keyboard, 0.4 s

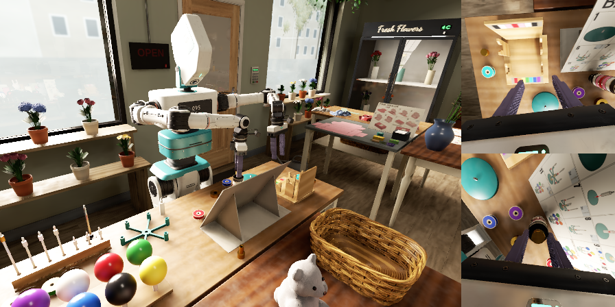R 56 553 1097, 0 100 0, 12 1 -99, 44. L 274 514 1240, 11 99 -10, -67 0 -74, 68. Base. Camera 733, 1 38 92, 100 -3 0

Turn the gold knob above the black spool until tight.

R> q6 x21
